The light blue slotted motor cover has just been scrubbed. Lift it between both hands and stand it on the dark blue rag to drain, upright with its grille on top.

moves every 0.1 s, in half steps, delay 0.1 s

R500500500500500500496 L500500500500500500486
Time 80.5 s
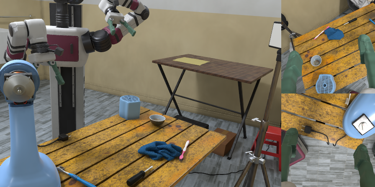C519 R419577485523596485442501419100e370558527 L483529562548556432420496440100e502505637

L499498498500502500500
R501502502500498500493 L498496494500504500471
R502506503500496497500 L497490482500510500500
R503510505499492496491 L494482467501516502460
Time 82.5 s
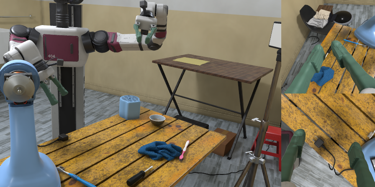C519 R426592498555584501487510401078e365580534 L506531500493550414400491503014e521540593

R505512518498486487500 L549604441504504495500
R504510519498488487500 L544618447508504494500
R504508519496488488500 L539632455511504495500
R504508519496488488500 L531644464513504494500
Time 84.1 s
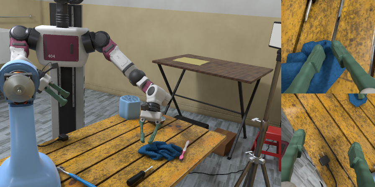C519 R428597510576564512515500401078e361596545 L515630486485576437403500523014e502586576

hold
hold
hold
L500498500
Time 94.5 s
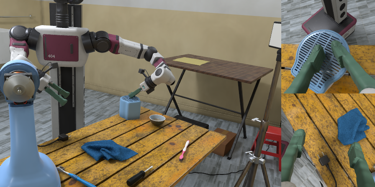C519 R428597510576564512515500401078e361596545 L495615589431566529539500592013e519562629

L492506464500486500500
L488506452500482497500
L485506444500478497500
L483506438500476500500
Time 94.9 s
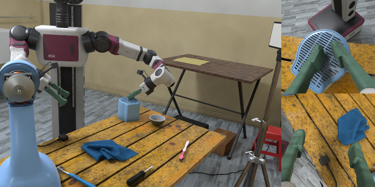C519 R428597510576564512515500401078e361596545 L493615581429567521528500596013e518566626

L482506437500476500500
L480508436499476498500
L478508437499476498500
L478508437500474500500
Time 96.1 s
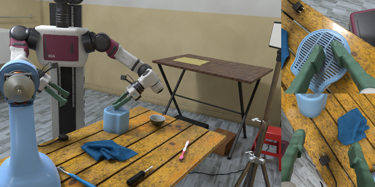C519 R428597510576564512515500401078e361596545 L476615542428567481474500597013e512585612

L460508447500474500500
L460508447500474500500
L460508450500476500500
L458508454500476500500
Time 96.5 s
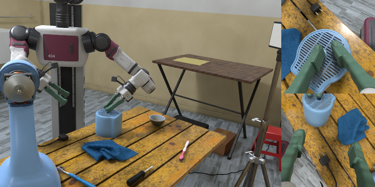C519 R428597510576564512515500401078e361596545 L467615531433567468457500590013e508590607

L459510456500478500500
L464510462500480500500
L471510469501484502500
L479510478501488502500
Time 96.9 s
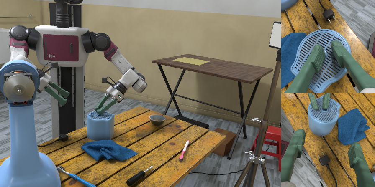C519 R428597510576564512515500401078e361596545 L459615523439567458444500583014e503597601

L487510485500492500500
hold
hold
hold
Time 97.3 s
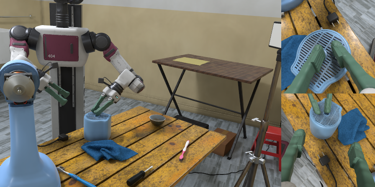C519 R428597510576564512515500401078e361596545 L456615521440567455440500580014e500599600

R503502498500498500500 L500504497500500500522
R506500498498496501500 L503496498502500499540
R515500497500494503500 L514480502503496498540
R525502494501490504500 L525462512505492494540
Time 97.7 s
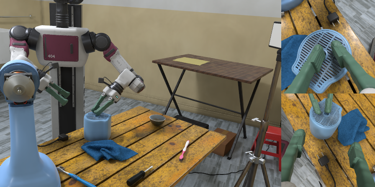C519 R429597510575565513517500402078e361596544 L457614520441568456440500580015e501598599

R534500496499486506500 L539452524509486489540
R539500497497482507500 L549450532512482486540
R537502501496482508500 L550456536514482485540
R530504504497486507500 L544468535514482485535
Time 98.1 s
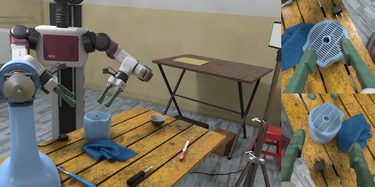C519 R437597509570568522529500404078e367589540 L466604526453576455431500572048e511585602

R520502503498490504500 L531480527510486490500
R511500502498494501500 L517486517505492494500
R506500501498498501500 L506494508505496497500
hold
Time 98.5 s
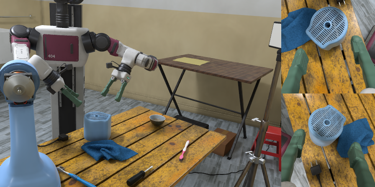C519 R441598510566570525536500407078e371584539 L472599531462582456425500566078e519571606

L500502500500500500500
hold
L500500500
hold
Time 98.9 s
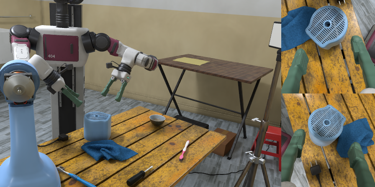C519 R441598510566571525536500407078e372584539 L472599531462582457424500565078e519570606

R500510500e500508500 L500508500e500508500
R500524500e500522500 L500522500e500522500
R500536500e500536500 L500536500e500538500
R500548500e498544501 L500548500e498548501
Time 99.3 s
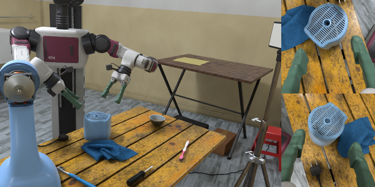C519 R441601510566571525536500407078e371586539 L472603531462582457424500565078e519573606

R500552500e500546503 L500554500e497552502
R500546500e498542501 L500546500e498546501
R498542501e500540500 L500540500e500542500
R498538501e500538500 L500538500e500538500
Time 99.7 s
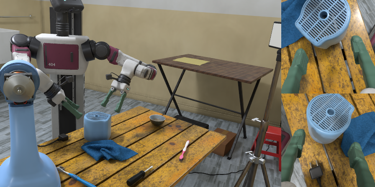C519 R441612510566571525536500407078e371596539 L472614531462582457424500565078e518584606

R500534500e499536498 L500536500e500536500
R500536500e500536497 L500536500e502538499
R500538500e499538498 L500536500e502538499
R500532500e500536497 L498532501e503534498
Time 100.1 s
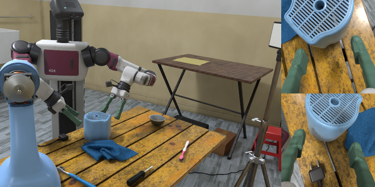C519 R441621510566571525536500407078e371605539 L472622531462582457424500565078e518592606

R500518500e499524496 L498518501e503520498
hold
L500500500
hold
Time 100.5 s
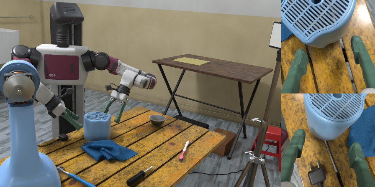C519 R441624510566571525536500407078e371610539 L472625531462582457424500565078e519596606

hold
hold
R503506500 L497506495
R507514500 L489510488
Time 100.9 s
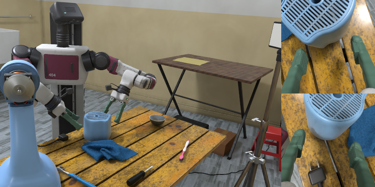C519 R441624510566571525536500407078e371610539 L472626531462582457424500565078e519597606

R512522499 L485516482500502500500
R514524500 L482518478
R513516501 L482512481
R508508501 L484504487
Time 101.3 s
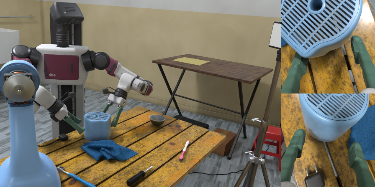C519 R444629510566571525536500407078e373610540 L469629527462582457425500566078e515605601

R507502503 L486502490
R506500505502500499500 L490500492
R509500506 L489500491
R510500508 L487500492
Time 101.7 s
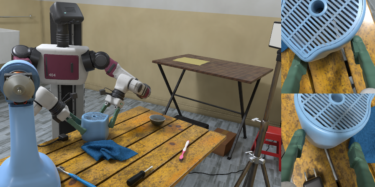C519 R446629511566570526536500407078e374610540 L466629525462582457425500566078e512609597

R510500508 L488500494
R512498506 L488500494
R512494504 L489494495498500501497
R511486502 L490488497
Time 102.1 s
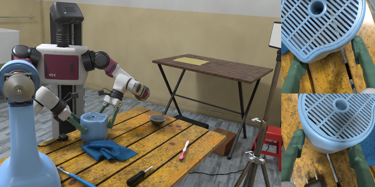C519 R446629512566571526537500407079e374610541 L465630524463583457424500566080e510611594

R511476502500502500497 L492476499
R513466501500504500508 L493464497
R513456498 L494454492498504501500
R515452494500506497500 L498452487500506503500
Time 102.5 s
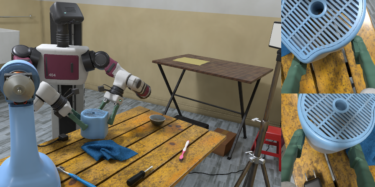C519 R447623511565571526537501407079e375608539 L465624523463582457424500565080e511608592

R521456488500512497500 L504456478500512503500
R525466480499516498500 L510464469498516501500
R529478472499522498500 L517476459498522501500
R535486466499528498500 L525486448497526502500
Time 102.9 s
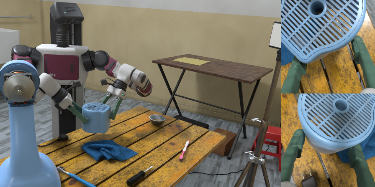C519 R449615507567571521529501404079e376602536 L469615518460583461430500572080e512603585

R540494462499530498500 L529494440498528504500
R542498458499532498500 L531498439500530503500
R542502458498534497500 L530500438498530501500
R540506460496532498500 L526504440497530500500
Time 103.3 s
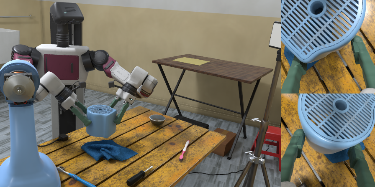C519 R456614499570571507509502400079e378597535 L477614505451582471447499585079e507601573

R538510461497530500500 L524508444498528501500
R536514465497528500500 L522512451498524501500
R531516471497524500500 L514514461498520501500
R524514476499520498500 L508514470498516501500
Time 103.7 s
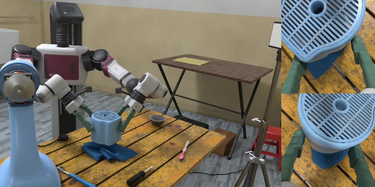C519 R463617491570571492488501401079e382592535 L485617492446582481466499594079e499590557

R519510482498514497500 L503510480497510500500
R515506487496510498500 L498508490499506498500
R511502492497508500500 L495504496500504500500
hold
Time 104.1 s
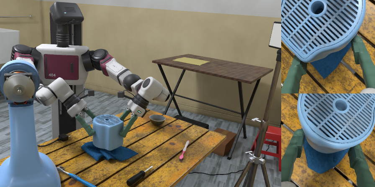C519 R465619488569571489483501401079e383591535 L487619489446582483470500595079e496585553

R509498496
hold
hold
R508502497 L490506502
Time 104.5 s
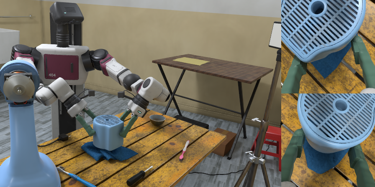C519 R465619488569571488483501401079e384591535 L487619489446582483470500595079e496585553

R508510497 L490512502
R509518496 L490520502
R509524496 L490528502
R509524496 L491528504
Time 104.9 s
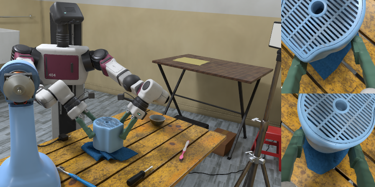C519 R465622488569571489483501401079e383592535 L487622489446582483470500595079e496587553

R508520497 L491524504
R508516497 L490520502
R509512496499506498510 L490516502501504502504
R508508497499504498504 L490512502
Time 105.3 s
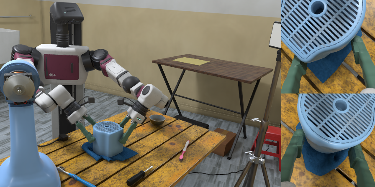C519 R465626488569571488483500401079e383593536 L487627489446582483470501595079e496589554

R508506497499504498509 L490508502501502502509
R508506497
L495504503501502502500
L500500503
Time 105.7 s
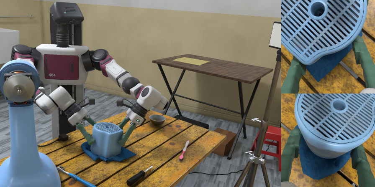C519 R466628488570570487482500402089e384594537 L486628489446582483471500596085e495590554

R500500500
R496500501 L504500502
R488500501 L510500503
R482496503 L516496506
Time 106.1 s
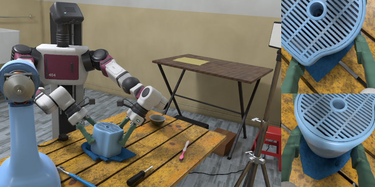C519 R465628488570570487481500402088e383596537 L487628489445582484471500596088e496589554

R476490504 L522492507500500500497
R466480507 L527490508498496501500
R460470509 L531490505498492501490
R455454509 L530492504497484502500
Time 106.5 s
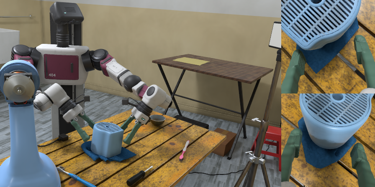C519 R459624489570570486481500402088e380601538 L492627491445582482469500595088e497587554

R454440508 L527494500495476503480
R457436508 L526502499495470503500
R464440508 L524504496492466503484
R473456507 L523506494491464504500
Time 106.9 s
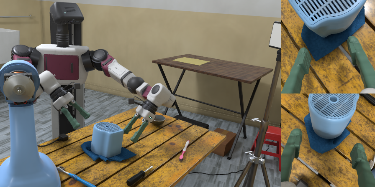C519 R449612491570570486481499402088e375603537 L498626491448580469452502588066e501591560

R483470504 L521506492492464506483
L523506494493464505500
R498496501 L523506494493464505485
L520506493492464506500
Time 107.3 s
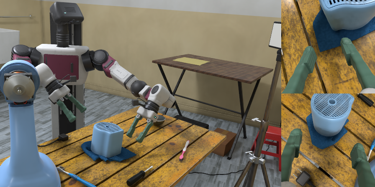C519 R446606492570570486481500402088e373602535 L503627489457576452429505571044e506598569

L515506494492464506489
L507506493493464505500
L499504491492464503494
L493504490491466504500
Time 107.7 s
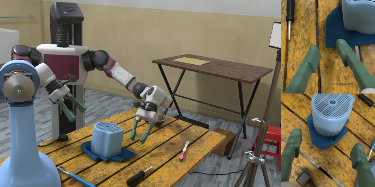C519 R446606492570570487481500402088e373602534 L505629487470572437412505548029e508603577

L490506490492466506495
L489506491493464505500
L486506490493464505495
L489506491492464506500
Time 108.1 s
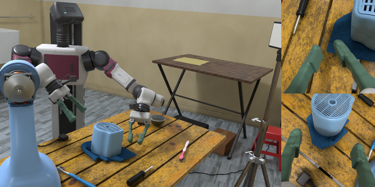C519 R446606492570570487481500402088e373602534 L503630485488566426402504519018e507609583

L489504491492464506497
L490504492493468505500
L491504494495472503500
L492504496497480502500
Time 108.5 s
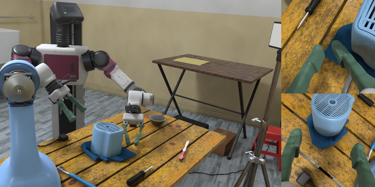C519 R446606492570570486481500402088e373602534 L501631483503562422400501497015e506612584

L496502498498488501500
L499500498498494501500
hold
hold
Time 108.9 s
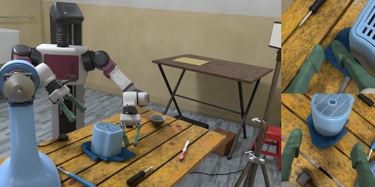C519 R446606492570570486481500402088e373602535 L500632483509561421401500488015e504614583

L500502500
L499512498497500500500
L499526496492500499500
L498534494487500499500
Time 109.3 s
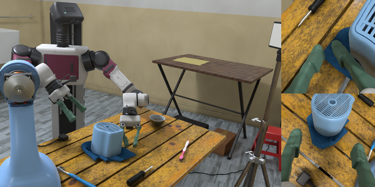C519 R446606492570570487481500402088e373602535 L500634482510559420401500488015e502616584

L498532494486500498500
L500520497492500499500
L500512500
L500510500500500500497
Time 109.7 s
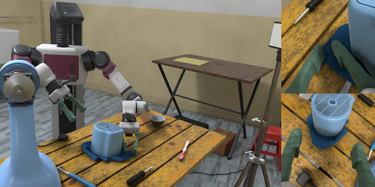C519 R446606492570570487481500402088e373602534 L500639481510553416401500488015e500620586

L501510502500500500500
L506510501
L514510502
L528510505
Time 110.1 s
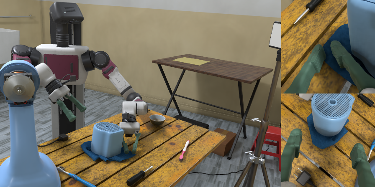C519 R446606492570570486481500402088e373602535 L500639481510552415401500489012e500620587

L539512507
L549512507
L559512510
L564512511
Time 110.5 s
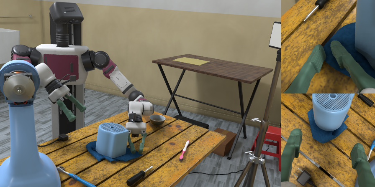C519 R446606492570570486481500402088e373602535 L508639483509552415401500489012e503618588

L567512512
L567514512
R500502497 L567514512
L568514513
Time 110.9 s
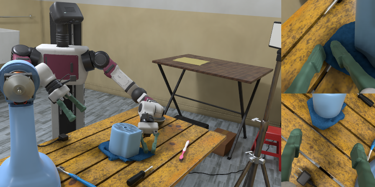C519 R446606492570570486481500402088e373602535 L521639485509552415401500489012e507614590

L567514512
R503502498 L567514512
L567514512
L567514512
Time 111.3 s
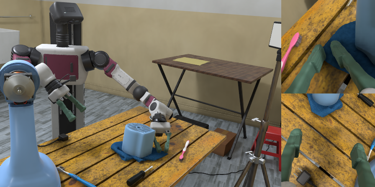C519 R446606492570570486481500402088e373602534 L535639487509552415401500489012e508611590

L562514512
L553514509
L545514508
L532514504
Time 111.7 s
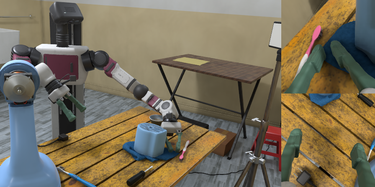C519 R446606492570570486481500402088e373602534 L546639490509552415401500489012e509608586

L520514503
L511514502
hold
L506514501
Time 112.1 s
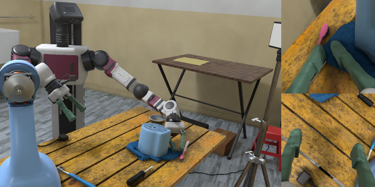C519 R446606492570570486481500402088e373602534 L550639490509552415401500489012e509607584

hold
hold
L510514503
L513514505
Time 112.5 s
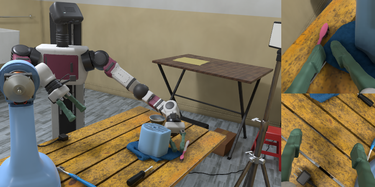C519 R446606492570570486481500402088e373602534 L550639490510552415401500489012e509607584

L516514508
L515512507
L511508505
L507500503503500500503
